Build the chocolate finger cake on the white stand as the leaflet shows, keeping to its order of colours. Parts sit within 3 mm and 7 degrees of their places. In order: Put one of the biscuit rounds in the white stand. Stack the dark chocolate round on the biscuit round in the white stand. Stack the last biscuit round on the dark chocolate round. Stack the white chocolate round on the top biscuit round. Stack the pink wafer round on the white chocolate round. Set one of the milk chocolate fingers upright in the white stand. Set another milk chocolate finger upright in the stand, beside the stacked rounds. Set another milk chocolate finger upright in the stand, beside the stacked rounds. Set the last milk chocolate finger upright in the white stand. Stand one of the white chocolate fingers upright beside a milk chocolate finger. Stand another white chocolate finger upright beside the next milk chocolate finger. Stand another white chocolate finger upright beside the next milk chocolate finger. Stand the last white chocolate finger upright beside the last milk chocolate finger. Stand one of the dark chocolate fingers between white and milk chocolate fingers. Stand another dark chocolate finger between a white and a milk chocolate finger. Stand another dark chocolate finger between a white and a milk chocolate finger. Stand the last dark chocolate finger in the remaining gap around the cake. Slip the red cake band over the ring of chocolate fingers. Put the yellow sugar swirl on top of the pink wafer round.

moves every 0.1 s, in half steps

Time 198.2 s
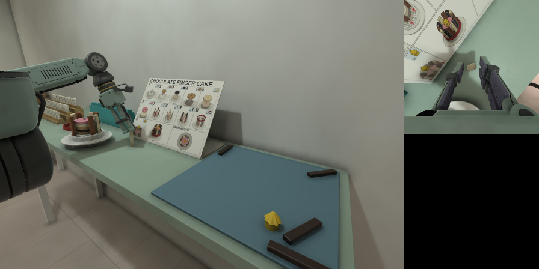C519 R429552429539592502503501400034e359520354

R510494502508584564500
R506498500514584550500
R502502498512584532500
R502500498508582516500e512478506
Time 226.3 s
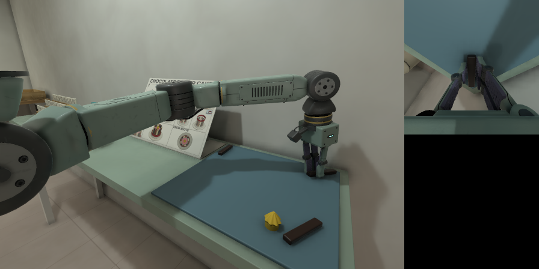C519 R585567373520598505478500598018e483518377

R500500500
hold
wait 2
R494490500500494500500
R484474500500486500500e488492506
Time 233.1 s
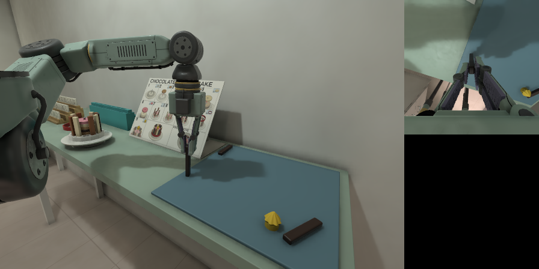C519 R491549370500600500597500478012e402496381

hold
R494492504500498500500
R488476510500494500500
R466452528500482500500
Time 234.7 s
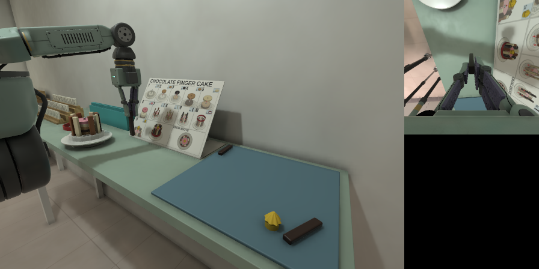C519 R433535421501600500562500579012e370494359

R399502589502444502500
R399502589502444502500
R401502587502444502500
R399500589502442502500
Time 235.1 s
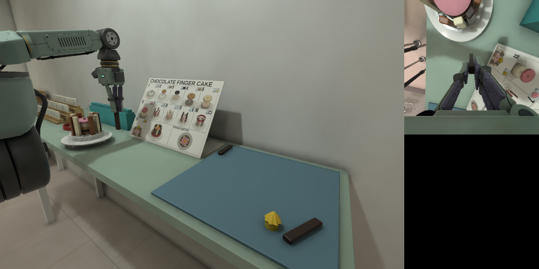C519 R412535439501600499526500597012e372494361

R401502589502444502500
R399502581502446502500
R390502575502444502500
R390502543502446502500
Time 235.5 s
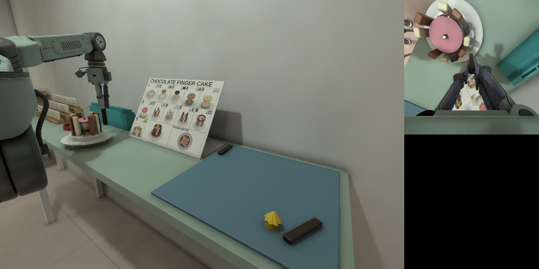C519 R390535456501600499486501599012e380496369

R400502501502450502500
R424500476502462502500
R456498476502476502500
R486500486500488502500
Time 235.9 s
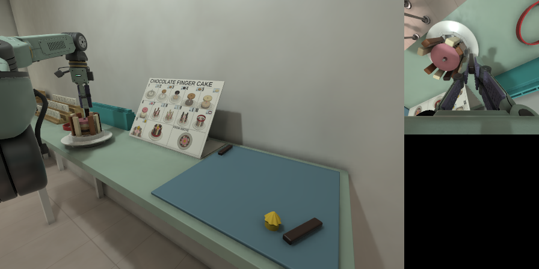C519 R374535454501600500459500591012e376496366

hold
hold
R500500500
R502500494
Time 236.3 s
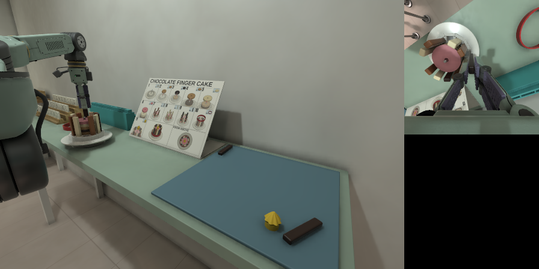C519 R374536453500600500457500590012e376496366

R504502486
R506508480500498500500
R506516480
R506530486
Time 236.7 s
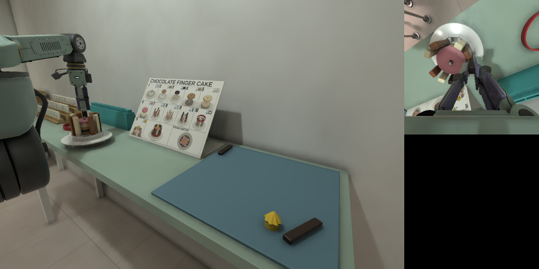C519 R375538449500600500456500590012e372496362

R502536496
R500532500
R500520500
R500508500
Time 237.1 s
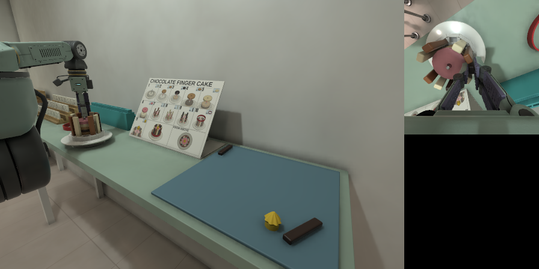C519 R375544449500600500456500590012e369499360

hold
hold
R500500500500500500510
hold
hold
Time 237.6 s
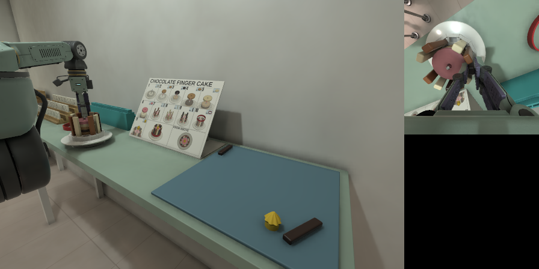C519 R375544449500600500456500590016e369499360

hold
hold
hold
R500494500
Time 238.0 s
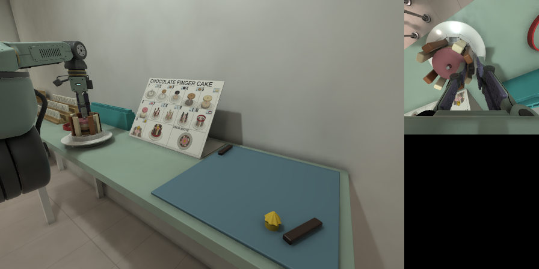C519 R375544449500600500456500590022e369499360

R500480500
R502466498
R504456496500502500500
R520464486500510500512
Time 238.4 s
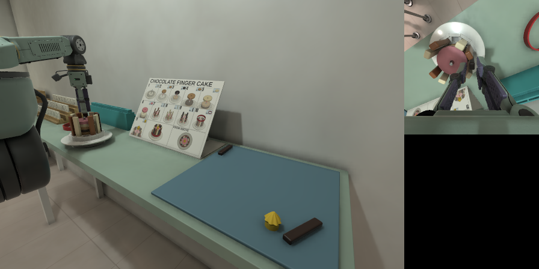C519 R375538449500600500457500590022e371496361

R544480470502522498500
R568496452502534498500e468498460
R588500437500544496500
R598502429500550496500
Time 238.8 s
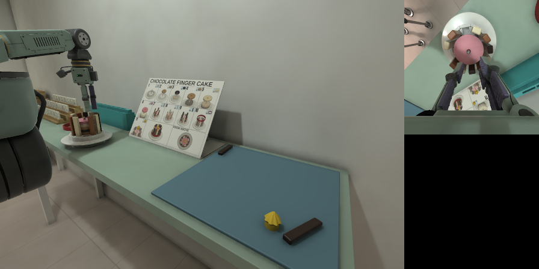C519 R388535440501600501478499597034e366494354

R604500427498552496500
R602500427498552496500
R604500427498552496500
R606500425498552494500
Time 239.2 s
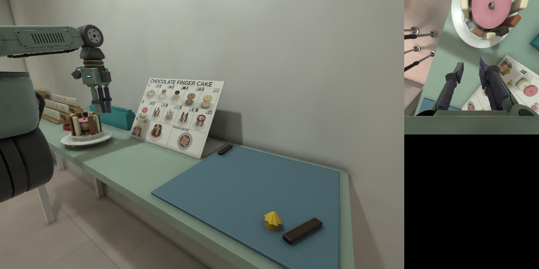C519 R409535424503600500515499599034e362493348

R604500427498552494500
R602500429496552496500e504512516
R604500427496552496500
R608500427496554496500
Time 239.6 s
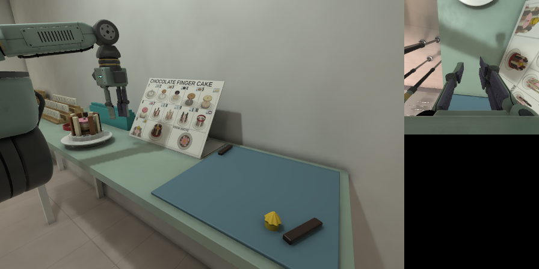C519 R430535409505600498550500587034e363495350

R604502429496552496500
R606500427496552496500
R604500429496550496500
R606500427496552496500
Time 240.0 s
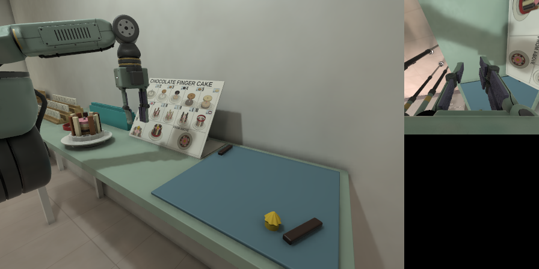C519 R449535396505600494575500566034e370494358

R606502427496552496500e558504562
R602500429496550498500
R604500427496552498500
R604500427496552498500
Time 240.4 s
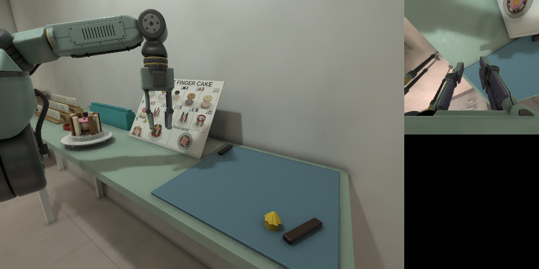C519 R470535381503599490594500534034e384493371

R606500427494552498500
R604500429494550498500
R606500429496552498500e620498547
R604500429496552498500e628500539
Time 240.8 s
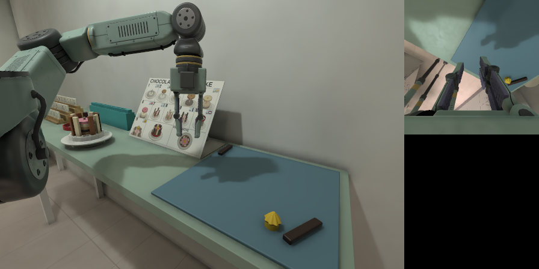C519 R494535363499599486600500493034e407491381

R606500427496552500500e636500531
R606500427496550500500
R606502427496550500500
R606514429498550500500
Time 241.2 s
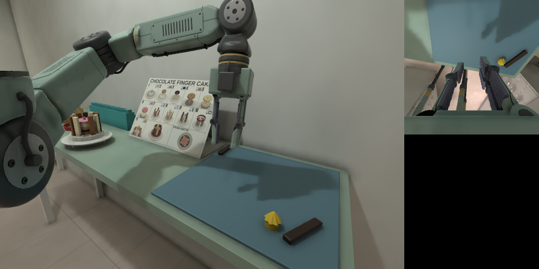C519 R516535348492599485590501457034e436490385

R606532429498552500500
R604556429496550500500
R604578429496550500500
R602588431498548500500
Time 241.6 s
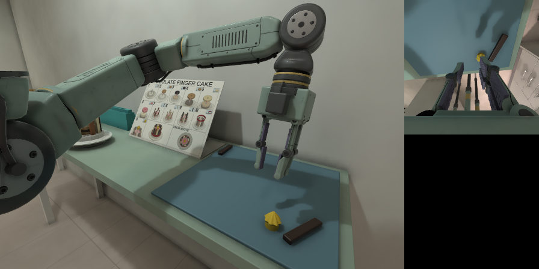C519 R538546333485598487568501427034e466496380

R594588437498546500500e618560459
R572572452500536498500
R544548472500520498500
R520522488500508498500
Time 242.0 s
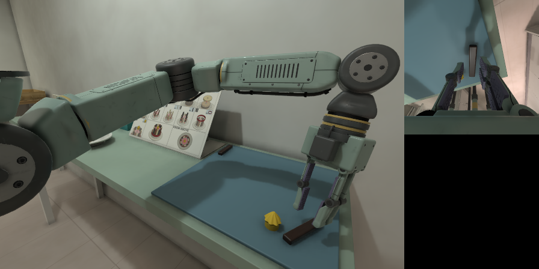C519 R552560322481598491547501412034e486505372

R508508498
hold
R500500502500500498500
hold
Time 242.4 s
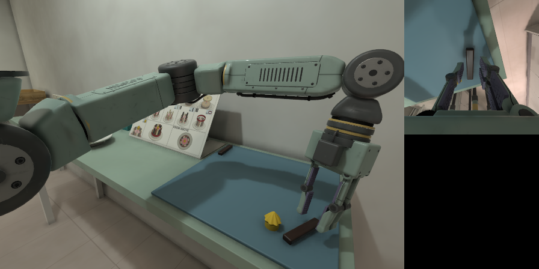C519 R553561321481598491546500411034e486506372

hold
R498510504
R494522506
R494528504
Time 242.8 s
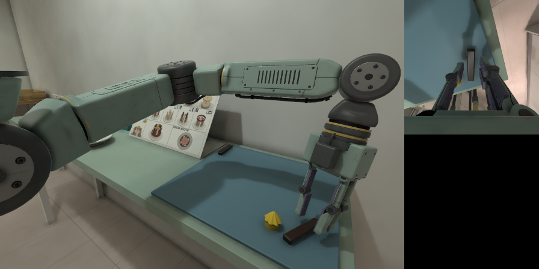C519 R553563322482598491546500411034e486507373

R498524502
R500516500
hold
hold
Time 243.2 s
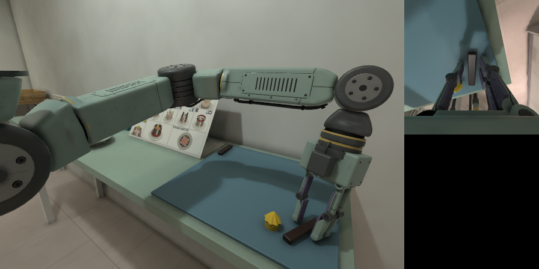C519 R553567322482598491546500411034e485508373

R500502498500500500481
hold
hold
hold
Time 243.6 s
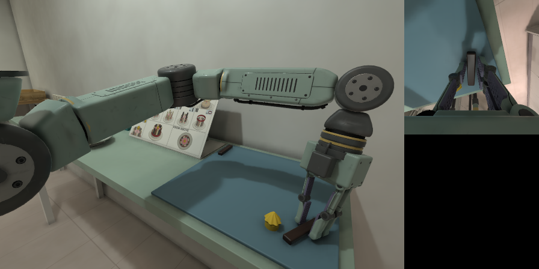C519 R553567322482598491546500411021e485508373

hold
R500500502
hold
R500500502500500500496
R500500500
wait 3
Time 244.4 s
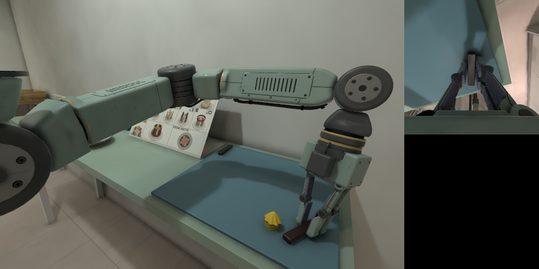C519 R553567322482598491546500411018e485508373

hold
R500488500
R500472500
R498442502
R490418508
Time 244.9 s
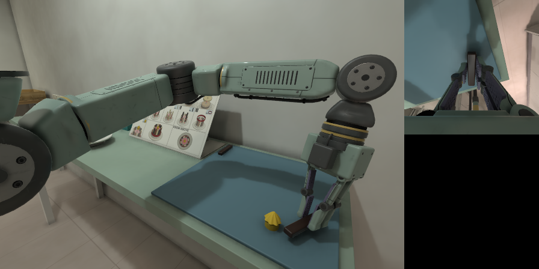C519 R552563322482598491546500411018e485505373

R470412524
R448428544
R428460564
R412482577
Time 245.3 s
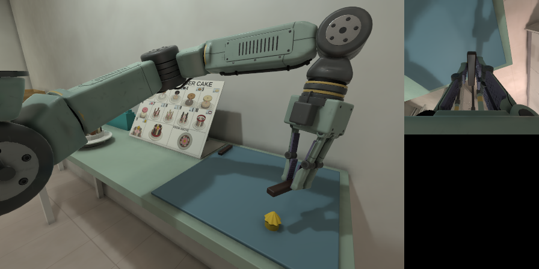C519 R543546331483598491546500411018e474498377

R407498581
R403502585e392514543
R407502583
R407502583
